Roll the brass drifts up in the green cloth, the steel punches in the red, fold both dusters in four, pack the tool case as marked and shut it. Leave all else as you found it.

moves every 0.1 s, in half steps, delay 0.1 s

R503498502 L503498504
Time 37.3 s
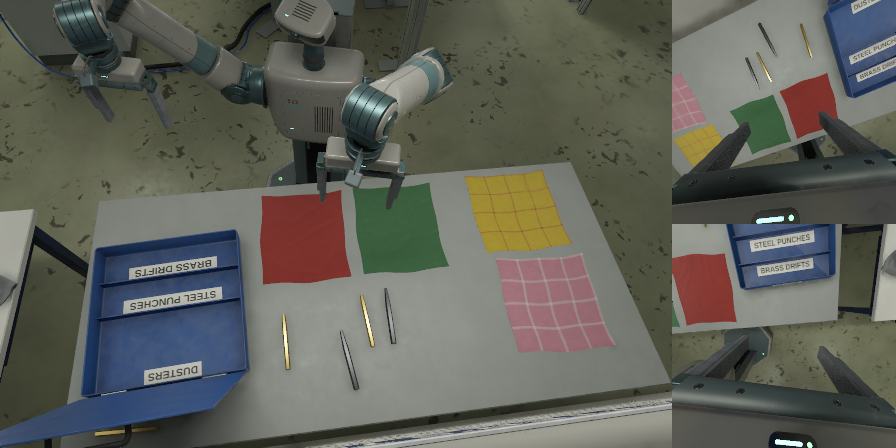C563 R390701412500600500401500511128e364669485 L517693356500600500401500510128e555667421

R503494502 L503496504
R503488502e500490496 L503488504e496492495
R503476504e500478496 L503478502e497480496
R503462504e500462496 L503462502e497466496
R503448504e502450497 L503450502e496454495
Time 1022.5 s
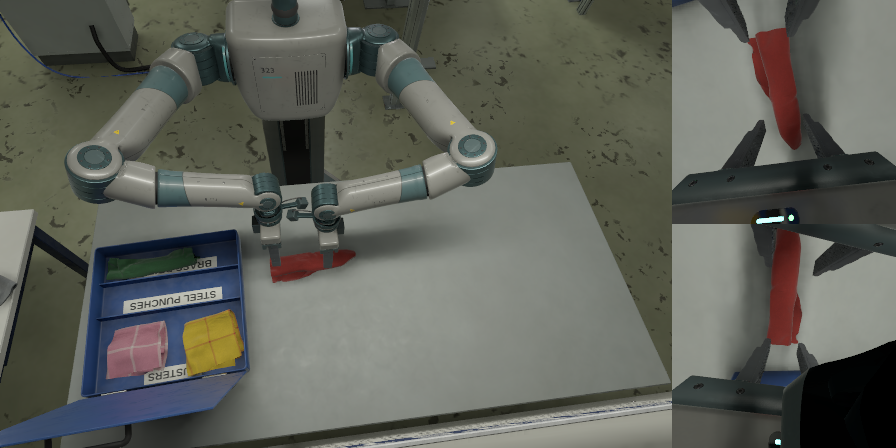C563 R467774357502598479512479403049e385680364 L501781362501600492488508599070e579688382

R482492495488500498500 L465536501
L481538501497500501500
R497496501496500500500 L493538501
R499498502 L499540502
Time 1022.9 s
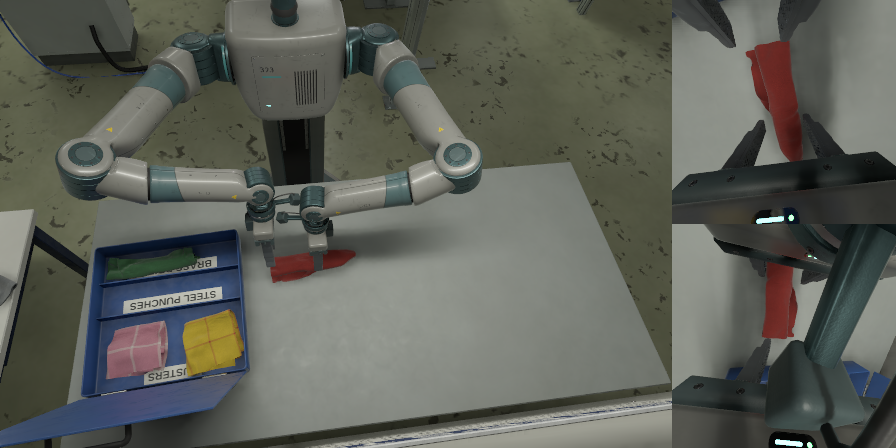C563 R464773356503596474512474404049e383679365 L496787362502599490488510599070e575692380

R499498502497500501500 L501540503
L501534503
L501526503
L499514502
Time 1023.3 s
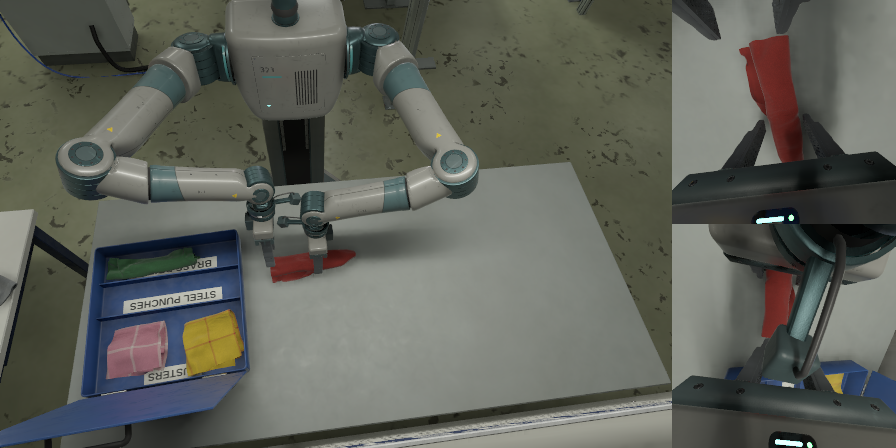C563 R464773356503596473512473404049e383679365 L496793362501599490488510599070e574696380

hold
hold
L501500503
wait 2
L501498503500500500493
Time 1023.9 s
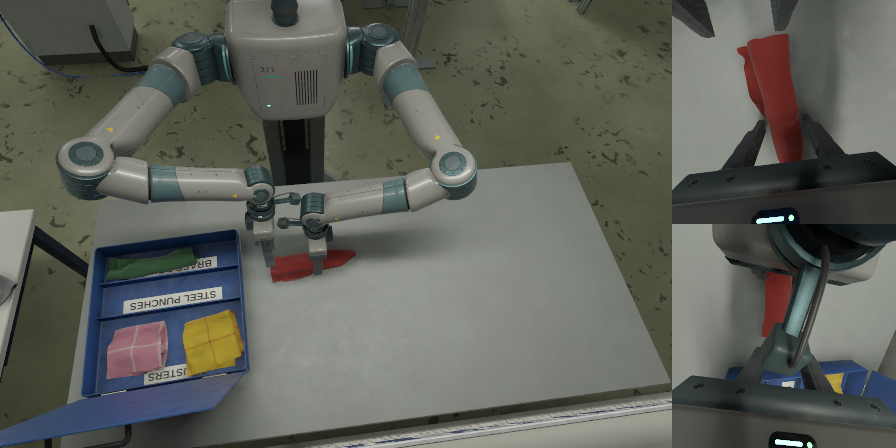C563 R464773356503596473512473404049e383679365 L496794362501599490488510599070e574697380

hold
hold
hold
L499498502500500500493
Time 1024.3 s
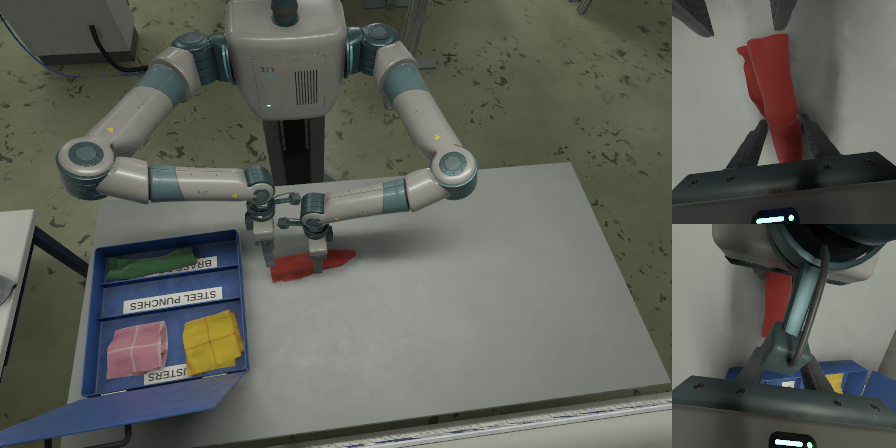C563 R464773356503596473512473404049e383679365 L496794362501599490488510599063e574697380

hold
L501500503500500500497
L501500503
hold
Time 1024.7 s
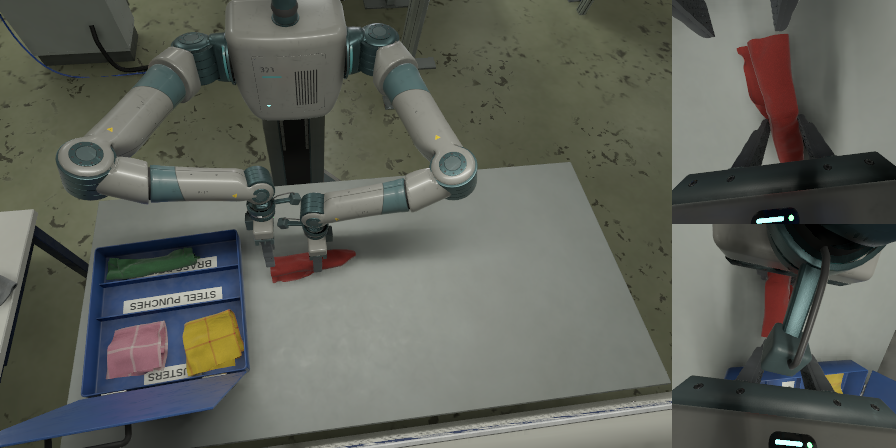C563 R464773356503596473512473404049e383679365 L496794362501599490488510599053e574697380

hold
L501498503500500500493
hold
hold
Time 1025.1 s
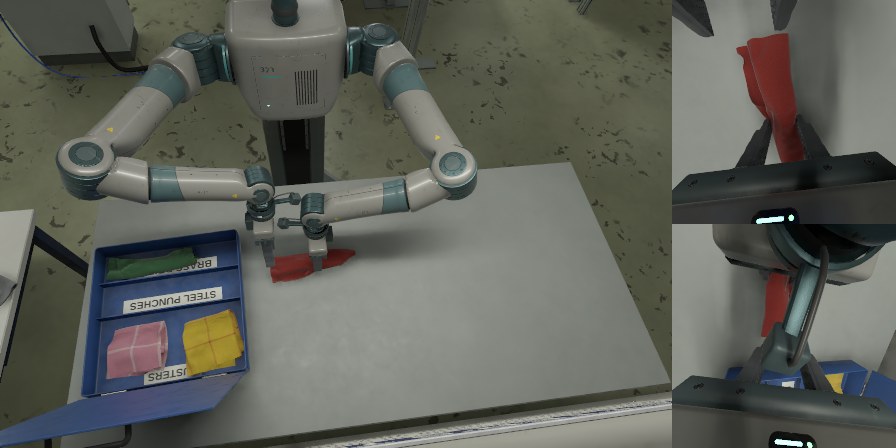C563 R464773356503596473512473404049e383679365 L496794362501599490488510599046e574697380

hold
L500500500500500500495
hold
hold
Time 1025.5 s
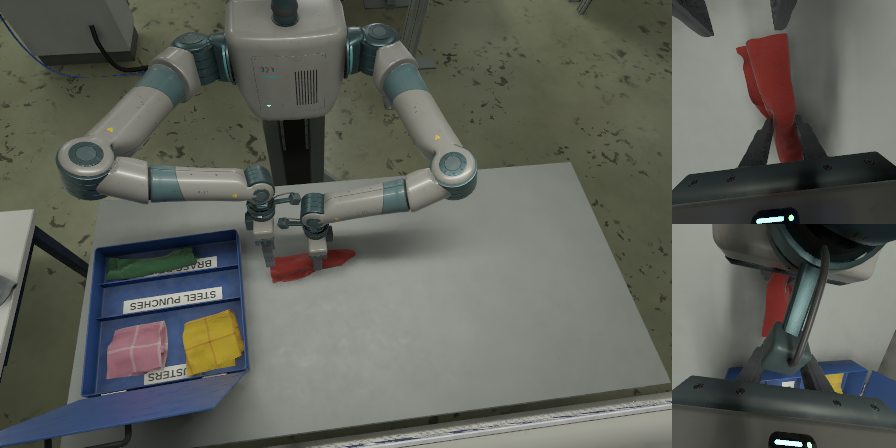C563 R464773356503596473512473404049e383679365 L496794362501599490487510599041e574697380

hold
L501500503498500499494
hold
L501500503500502500495
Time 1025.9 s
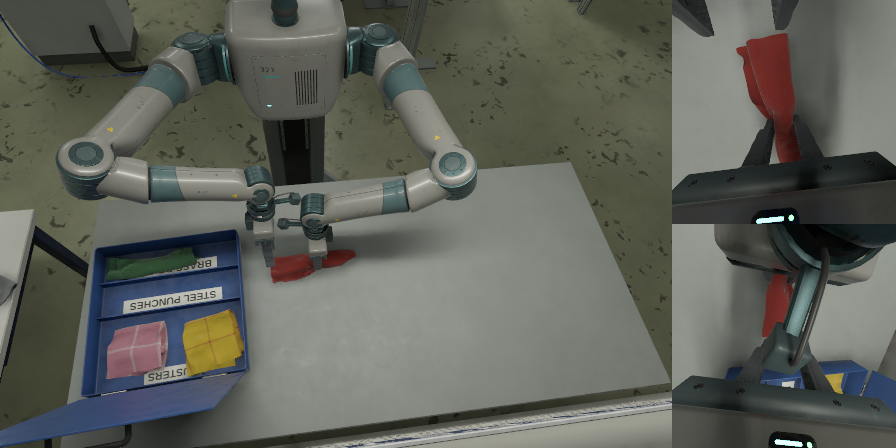C563 R464773356503596473512473404049e383679365 L496794362502599490487511599035e574697380

hold
L501500503500500500493
hold
L501500503500500500497
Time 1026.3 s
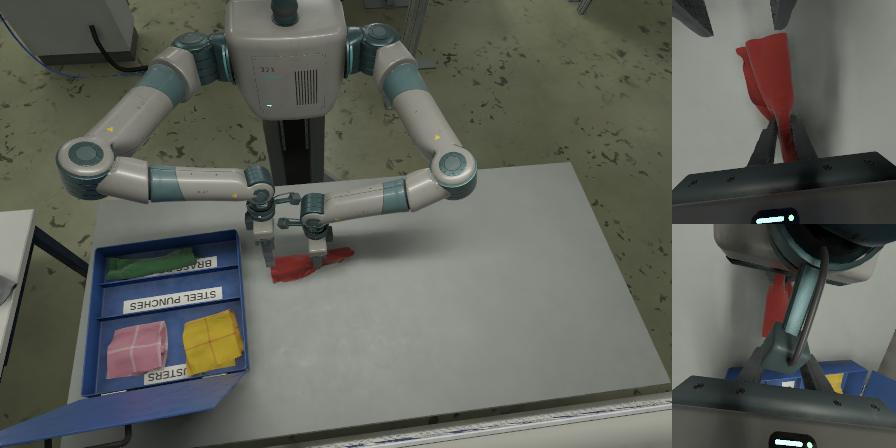C563 R464773356503596473512473404049e383679365 L496794362502599490488511599026e574697380

hold
L499498502500500500493
hold
L501500503500500500495
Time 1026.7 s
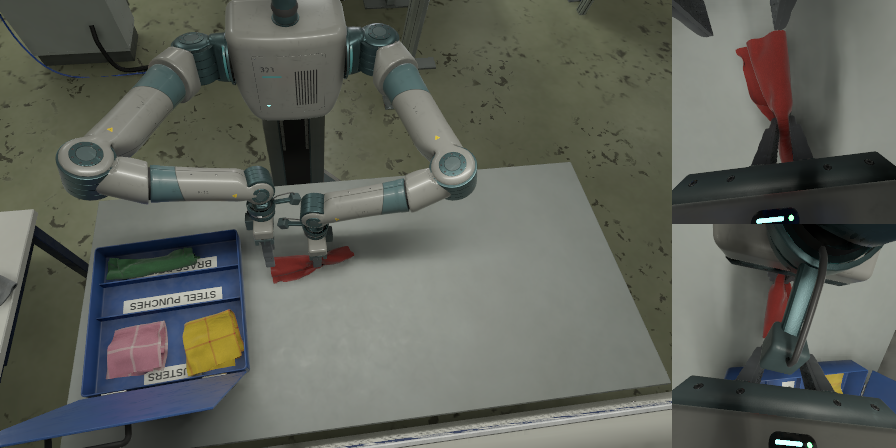C563 R464773356503596473512473404049e383679365 L496794362502599489488511599019e574697380

hold
L501500503500500500493
L501500503500500500504
hold
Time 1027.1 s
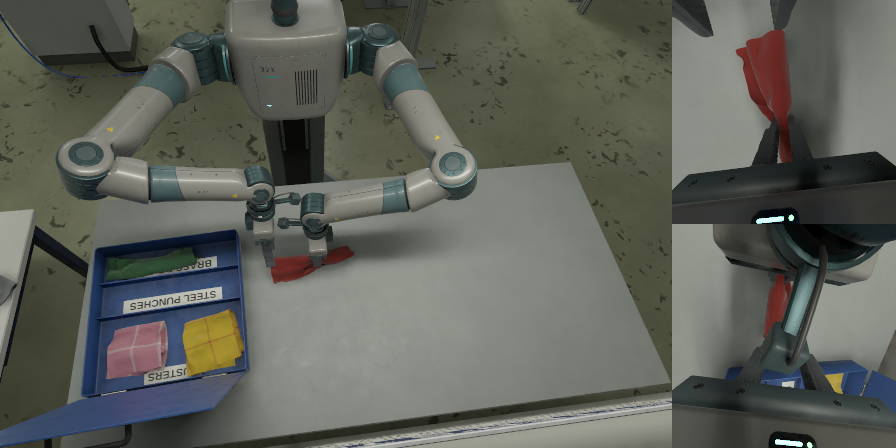C563 R464773356503596473512473404049e383679365 L496794362501599489488511599018e574697380

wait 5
R486492501502498492505 L501496503502500501490
R468486500509496484513 L501492503
R444476498515494474500 L501484503504500500500
R426468498520492465508 L498478503
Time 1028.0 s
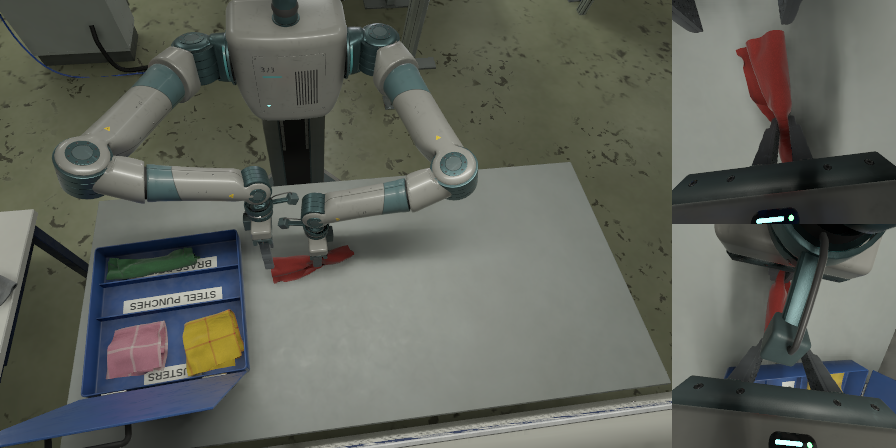C563 R462772356507597475512474404062e374680368 L497794362501600490488510599017e575697380

R413464495522492460500 L498472503504500500500
R411462496523492458503 L499470502504500500500e503478502
R424470497522492457500e351538607 L501464503
R439478498517494457504 L502454501504500500500
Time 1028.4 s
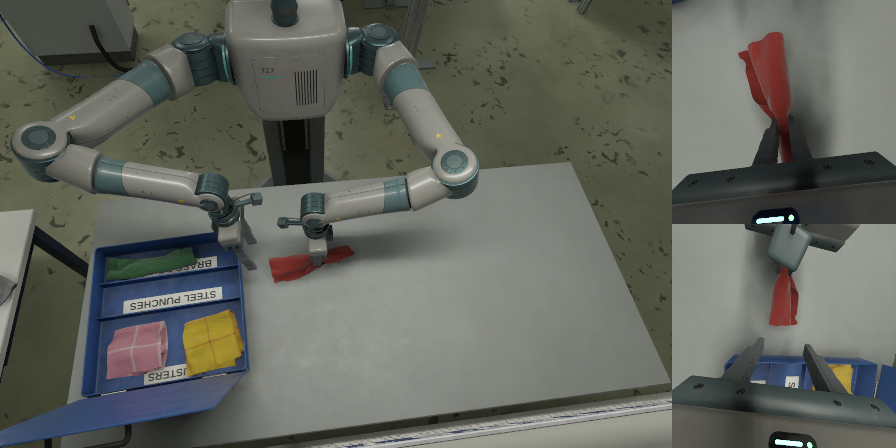C563 R449767355527595487512484402073e347685384 L496790362501600493488508599017e575694380

R453486499515496456500 L503450502506500501500
R457490499515496456504 L502446501
R460492498515498456500 L502448501505500503500
R460492498514498458504 L501446503
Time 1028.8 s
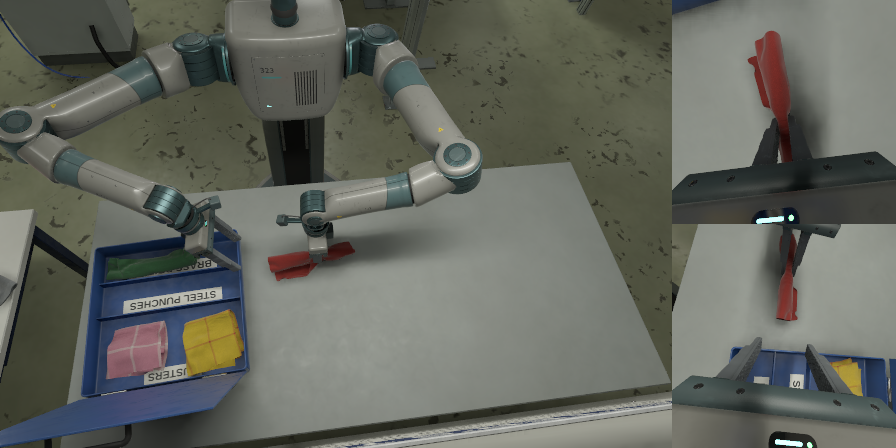C563 R441765355549587497511490401081e333692397 L496784362501600495488505599017e575690381

R460492498513498457500 L501446503503500502500
R459490500513496457503 L501448503504500500500
R457490499514496455500 L501448503506500501500
R457490499513498457500 L501450503
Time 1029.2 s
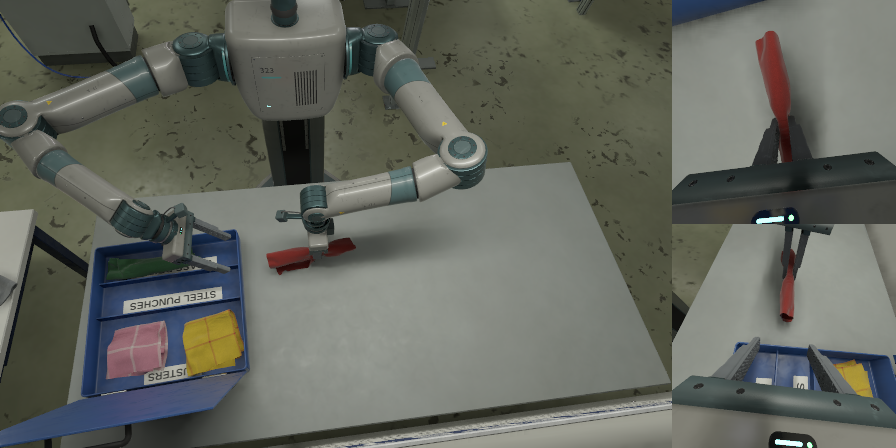C563 R435764354567574504511495401088e325700407 L496776362500600498488503599017e576686381

R464490498512498463500 L503456502503500502500
R473490499509498471500 L501464503503500502500
R484492500506498481500 L503476504
R492496502503500490503
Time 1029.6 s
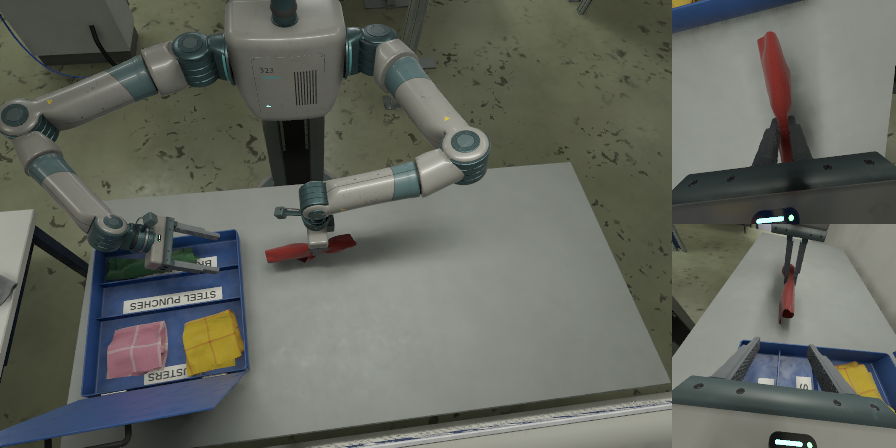C563 R429763354580560509512499401088e322705412 L496770362500600500488500599017e577683382

hold
R501498503
hold
hold
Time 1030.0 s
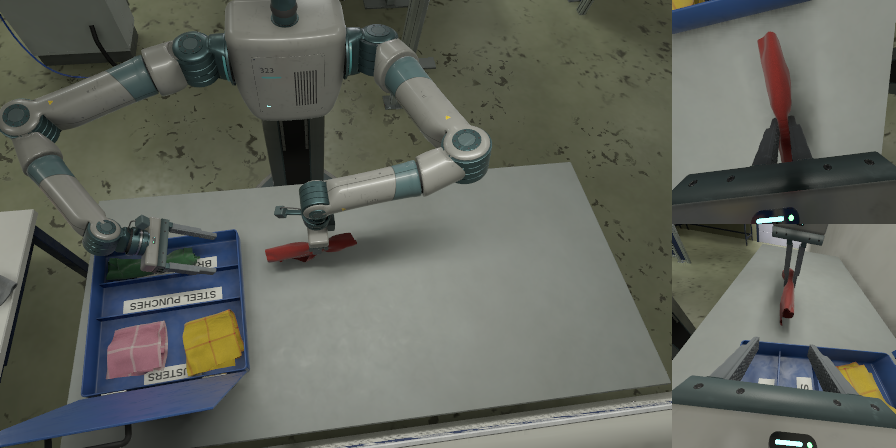C563 R428763354581557510512500401091e322706413 L496769362500600501488499599017e577683382

hold
hold
hold
hold
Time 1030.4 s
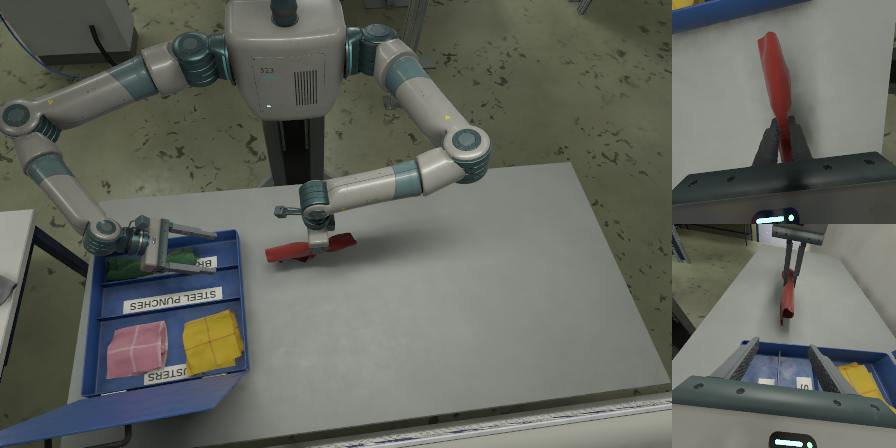C563 R428763354581557510512500401091e322705413 L496769362500600501488499599017e577683382

R505496503
hold
hold
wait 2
L503496490496500500500
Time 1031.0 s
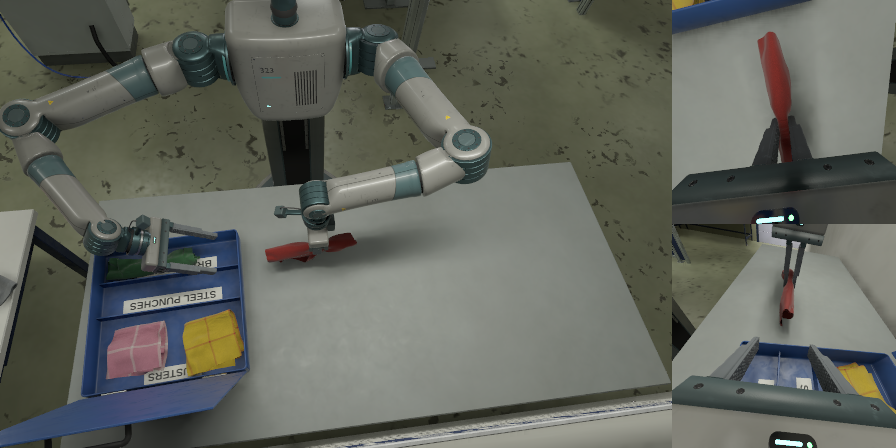C563 R429763353581557510512500401091e322705413 L496769362500600501488499599017e577683382

L505496475491500500500
L508498457487500499500e494494499
Re504496493 L510498441482500499500
L511500431480500498500
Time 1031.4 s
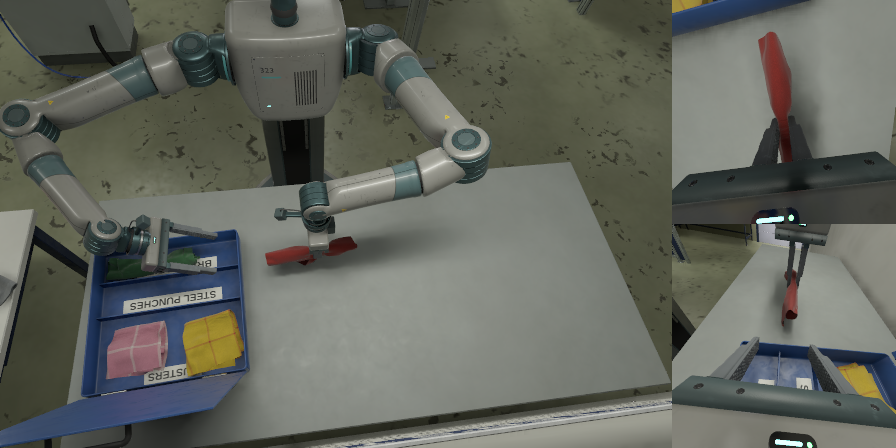C563 R429763354581557510512500401091e322705413 L497770356501600495488505599017e576682382

L510500428478500499500
L510508432476500498500
L509518443473500499500
L508528461471500498500
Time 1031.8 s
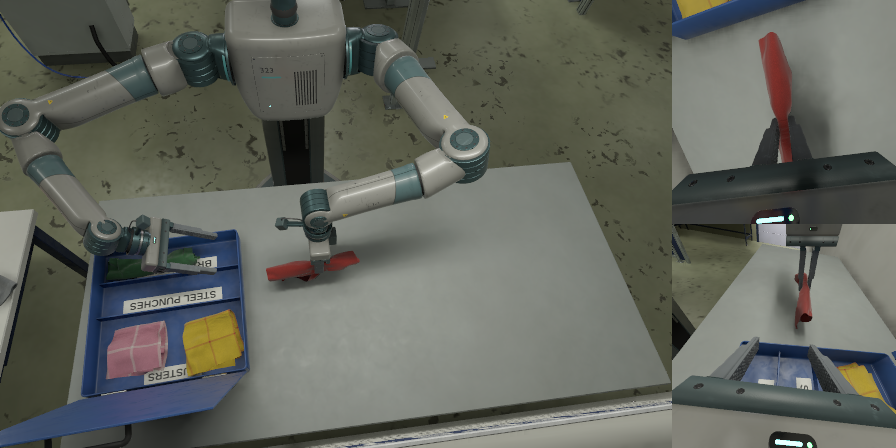C563 R429763353581557510512500401091e322705412 L498771346502599484488516598017e576682382

L505534480470500497500
L501536498471500498500
L500534512472500496500
R501498503 L498530520474500497500
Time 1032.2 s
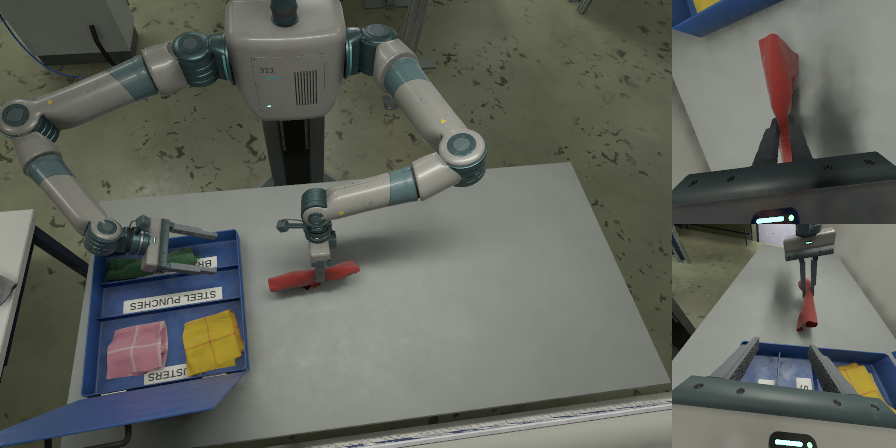C563 R429763354581557510512500401091e322705412 L499777343504595469488531594017e575686381

L499526527474500497500
L498524529476500498500
L497522530476500498500e484524491
L498524533476500498500e483528490
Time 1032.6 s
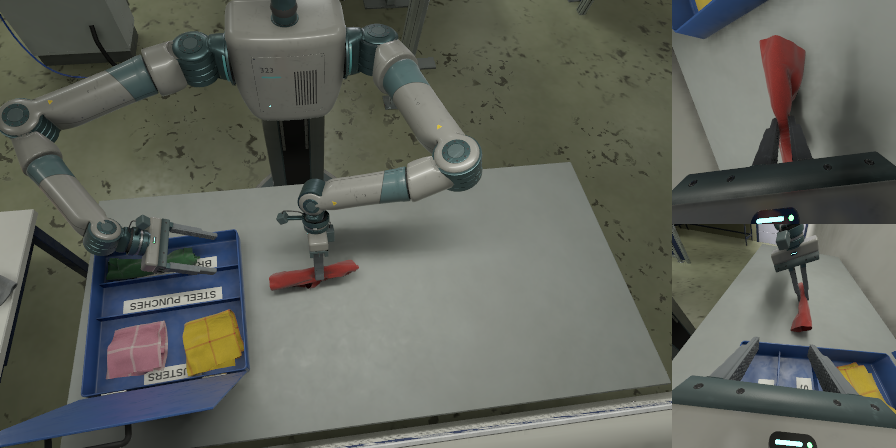C563 R429763354581557510512500401091e322705412 L498781347506590457489544589017e574689380

L496522532476500498500e476532489
L498520533476500498500e476534489
L496518532478500499500
L498518533480500498500
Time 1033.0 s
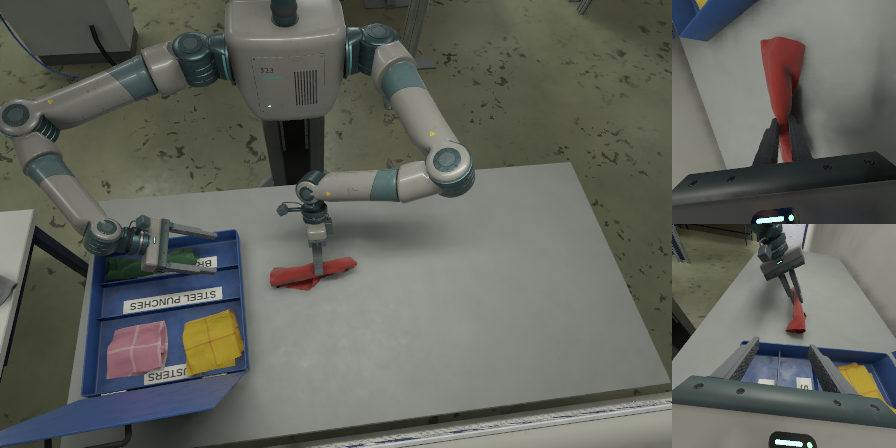C563 R429763353581557510512500401091e322705412 L498785351507584446490555583017e570694378

L498516533482500499500
L498516533483500497500
L499514531482500499500
L496514532482500499500
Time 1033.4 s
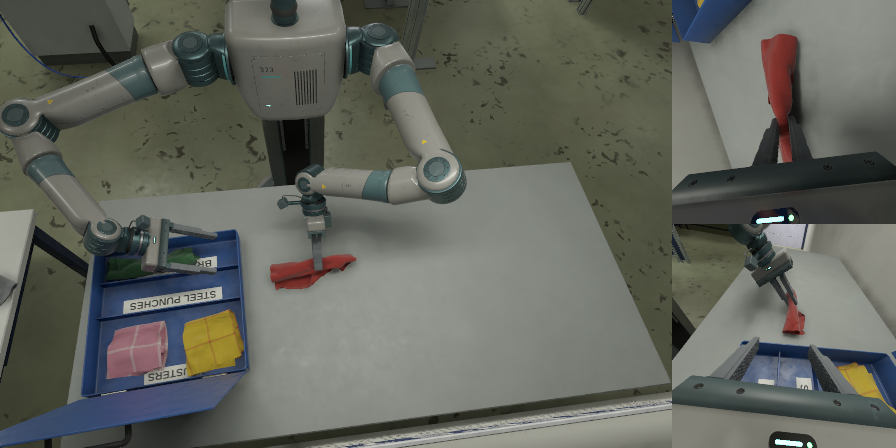C563 R429763353581557510512500401091e322705412 L497788356508578438491562578017e566700377

L496512532482500499500
L498510529485500498500
L499506522488500500500
L498502515
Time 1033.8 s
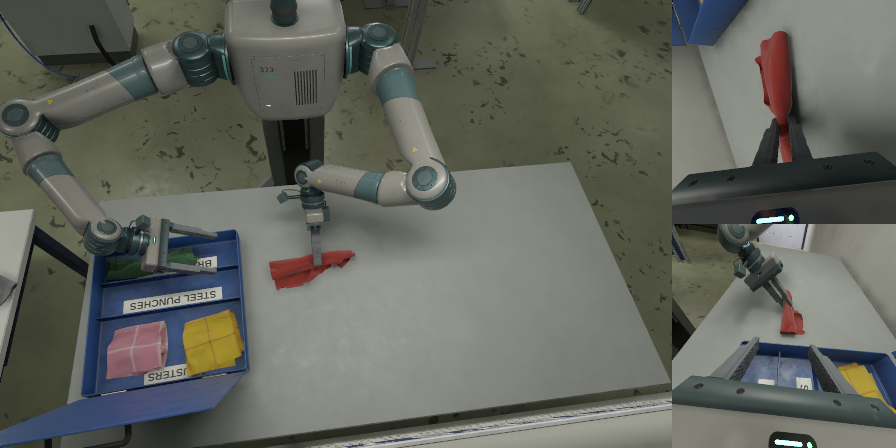C563 R429763354581557510512500401091e322705412 L497790360508573432491568572017e562706376

L500500509496500500500
L502498505
hold
hold
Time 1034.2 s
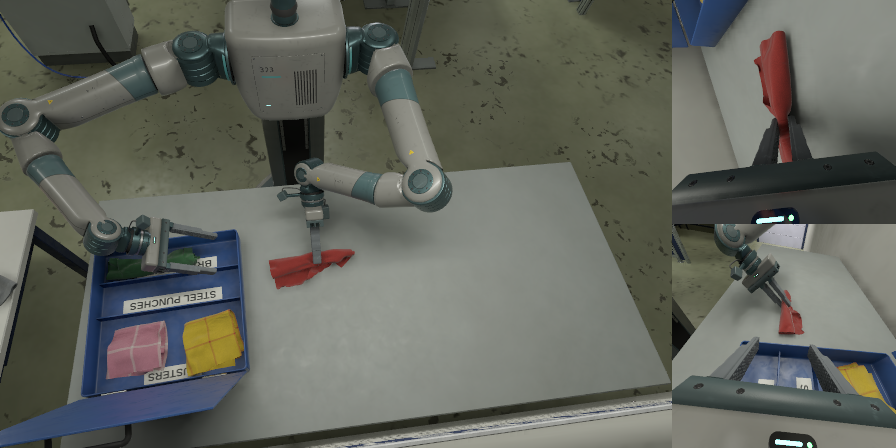C563 R429763353581557510512500401091e322705412 L497791360509572431491570571017e561707376

hold
L502500501499500502510
L503500499499500502509
L503498499
L503496499502500501506
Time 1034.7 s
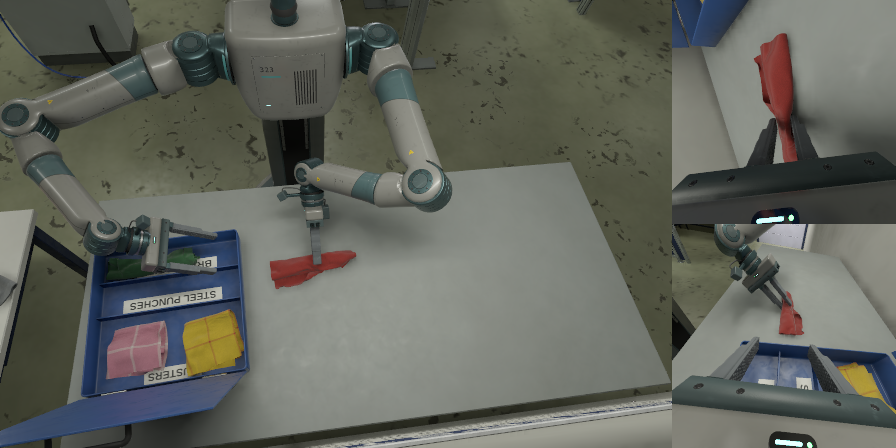C563 R429763354581557510512500401091e322705412 L497791360508572431491570571026e561707376

L502494501
L503494504504500500506e503484499
L501494510506500501500
L500496516511500501506
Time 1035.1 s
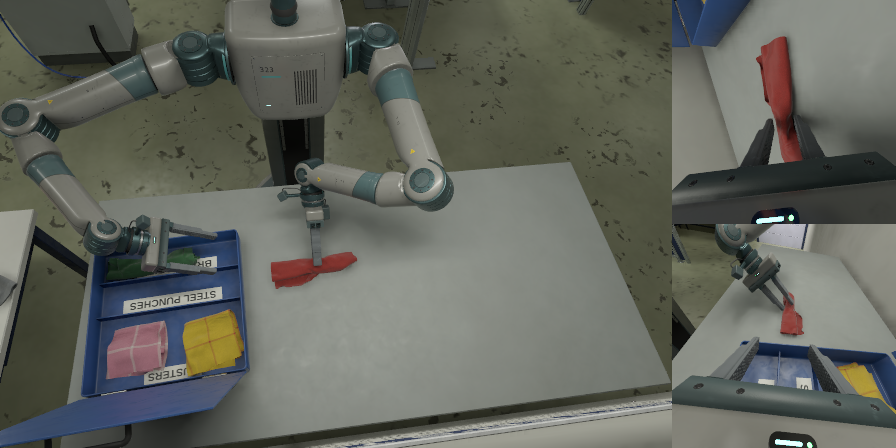C563 R429763354581557510512500401091e322705412 L497790360508573432491569572038e562705376

L500494521515500502500
L500496525521500503505
L500494525526500503500
L498494524529500505500
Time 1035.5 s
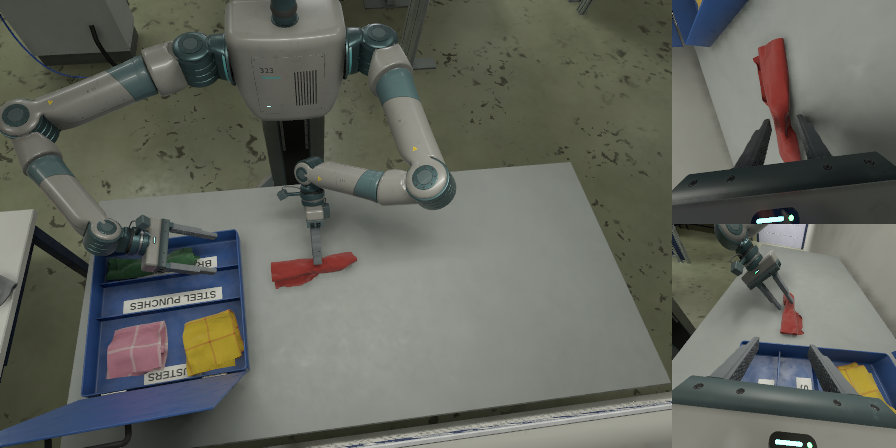C563 R429763354581557510512500401091e322705412 L497790363508578438491563577048e564703376

L497482521534500505500
L500470516537500504500
L501452510540500506500
L501442503542500507500e544426520
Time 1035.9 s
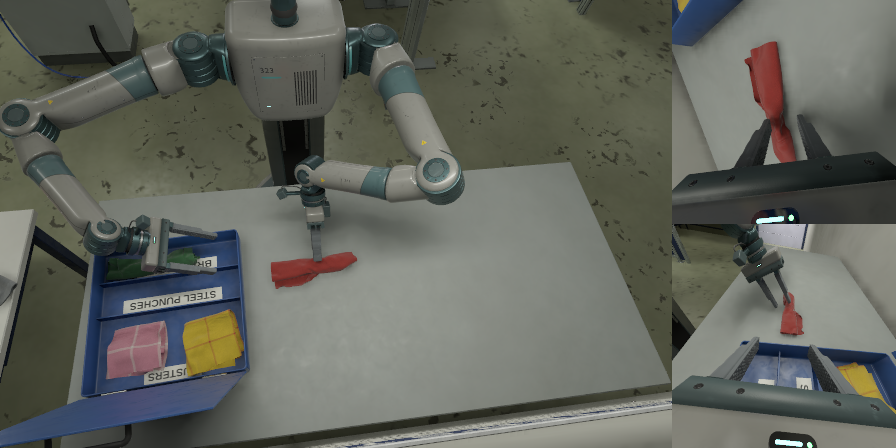C563 R429763353581557510512500401091e322705412 L496787365506588452489548587048e569696378

L500450500531500506500
L500466500
hold
hold
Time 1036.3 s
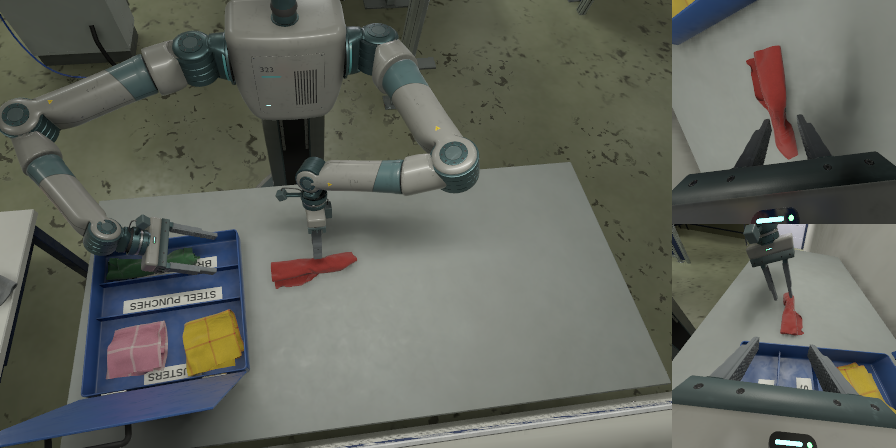C563 R429763354581557510512500401091e322705412 L496781365504594467488534594048e573688380

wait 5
L502498501
hold
hold
R513500501499500506493 L507496499504500500500
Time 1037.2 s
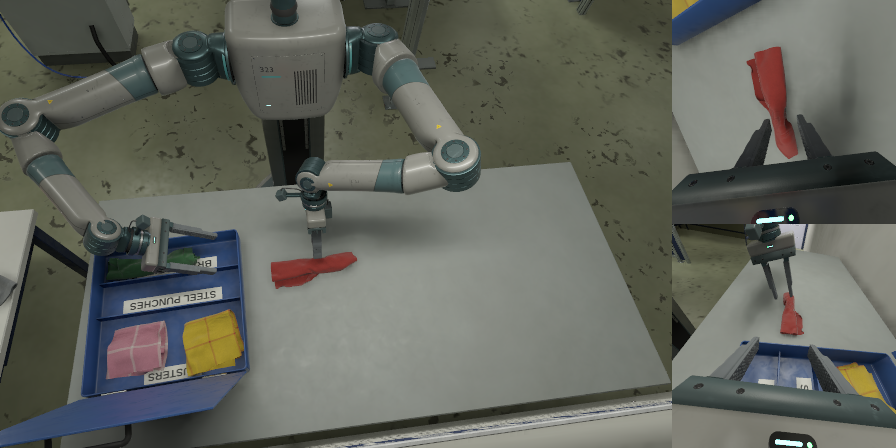C563 R429763354581557510512500401091e322705412 L496780365504594467488533594048e573688380

R527504497498500515483 L513494498508500502497
R547508494496500528500 L522492494512500502500
R560512490496498537490 L529490493515500502500
R569514488494498543500 L533488491517500503500
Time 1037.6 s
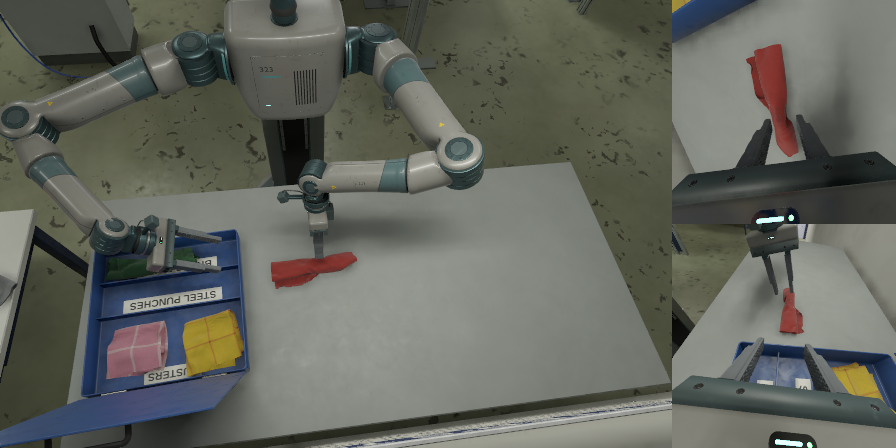C563 R434764353575566509512500401064e326702407 L498779364503596472488528595045e577687381

R572514485493500544489e574448404 L534488489517500503496
R571514484493500546500 L534488489519500504500
R571512484493500546495 L533490491519500504500
R570516486493500544500 L531492490517500503500
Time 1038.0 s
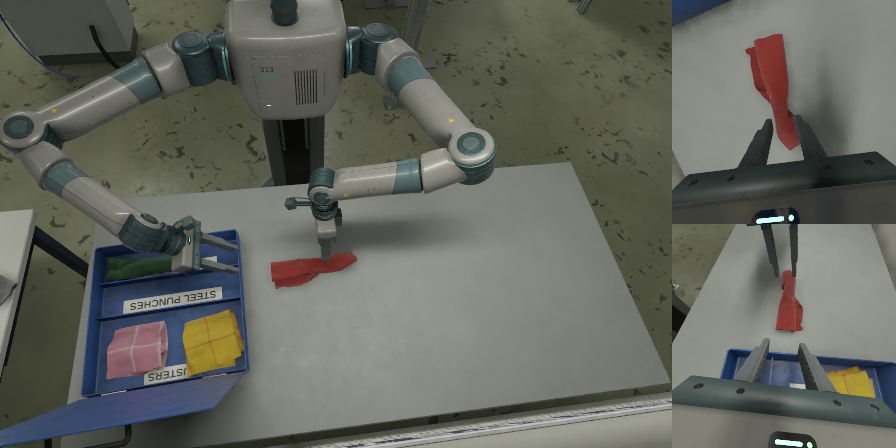C563 R444767350557581508513500401048e337694392 L503778362502598482488518598041e583686384

R570518486493500542496 L528494491515500502496
R571524487494502540500e625448407 L527498492512500502500
R573528488495502538497 L525500491511500501500
R575530489495500538500 L526504494511500501500
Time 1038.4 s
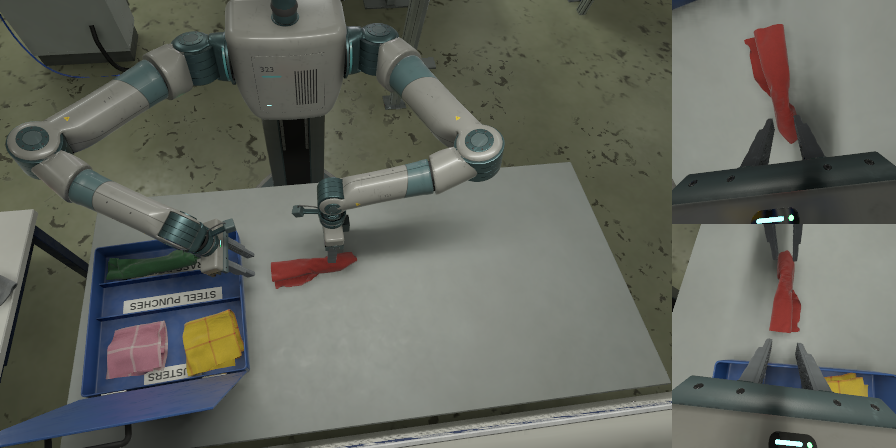C563 R455771348539592505512500401041e354686378 L507778361501599489488511599037e586686386

R575528489493500537496 L527504492511500501497
R575530489493500537500 L526508494511500501500
R575528489494500536497 L525508491511500501500
R575530489494500536500e658482446 L524508493509500500500
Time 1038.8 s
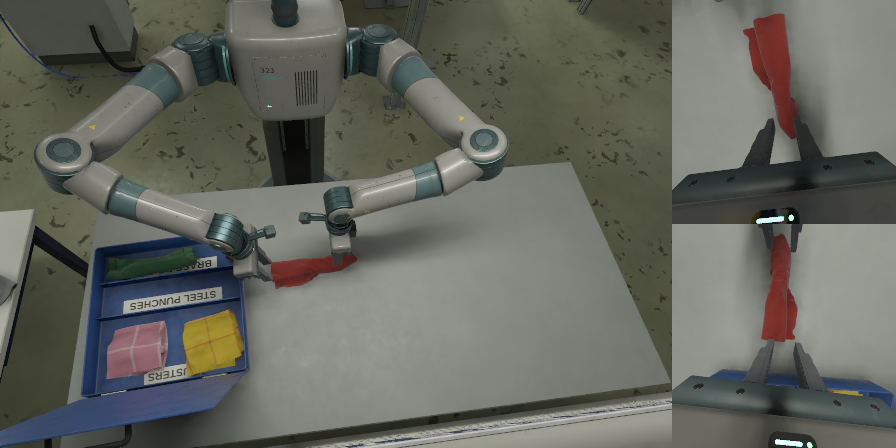C563 R466775345520598502512500401034e376682367 L511779359500600495488505599034e589688388

R570528489494500536500e660484456 L523508492509500500500
R560524490494500531500e639488468 L519506495508500502500
R549516495496500523500 L516506495506500501497
R531510499497500514500
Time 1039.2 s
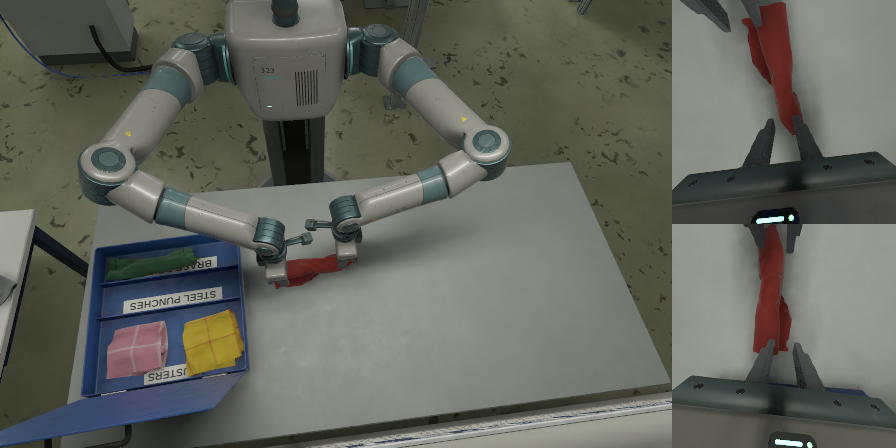C563 R476779343503600500512500401034e397679362 L515780358500600500488500599034e591689388

R515504502498500508497
R503500502499500502497
hold
hold
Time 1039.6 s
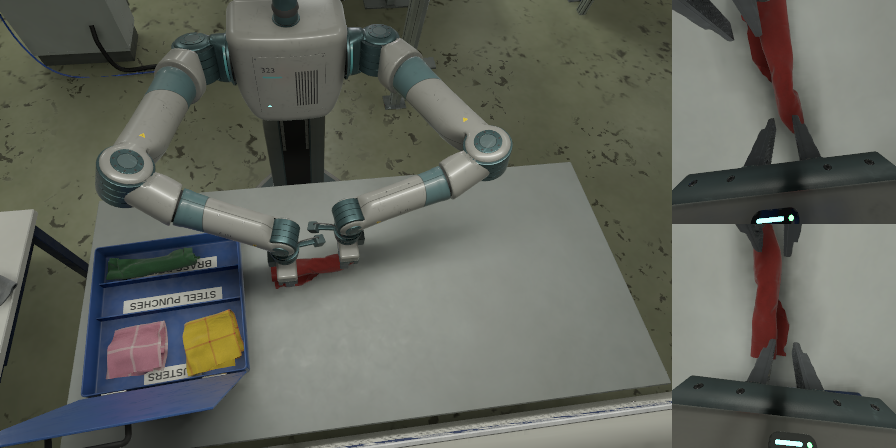C563 R478780343500600500512500401031e401679361 L515780358500600500488500599031e591689389

R499498502500500500500
hold
hold
hold
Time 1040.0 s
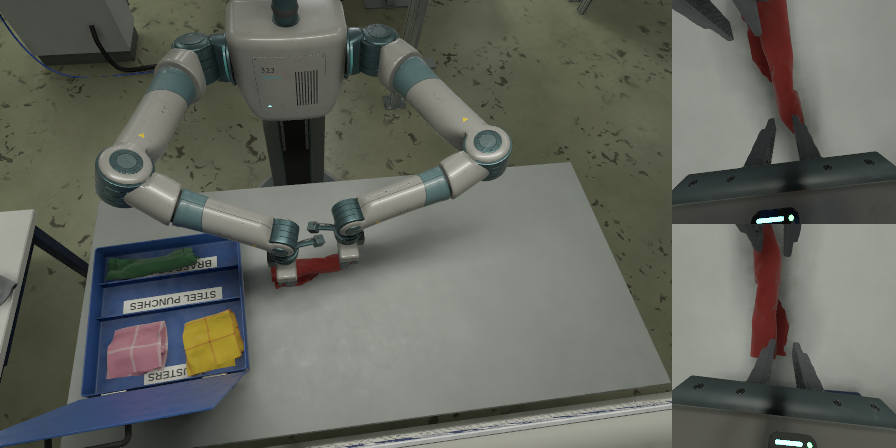C563 R478780343500600500512500401031e401679361 L515780357500600500488500599031e591689389

hold
R497500501 L496498503
hold
R496500500 L496498503
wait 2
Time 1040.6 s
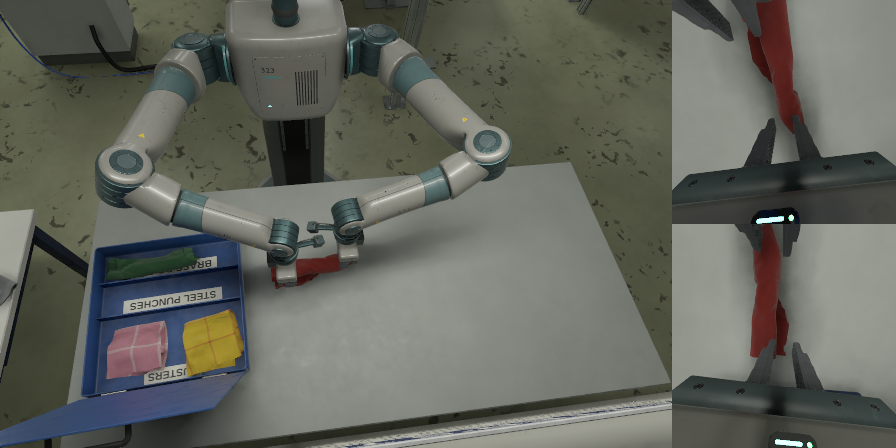C563 R478780343500600500512500401031e401679361 L515780358500600500488500599031e591689388

hold
hold
R502506501501498498500 L490502497500498504495
R503514499500496496500 L479506488499498511485e497508498
R505526498501494494500 L465510480497494517500e503522499
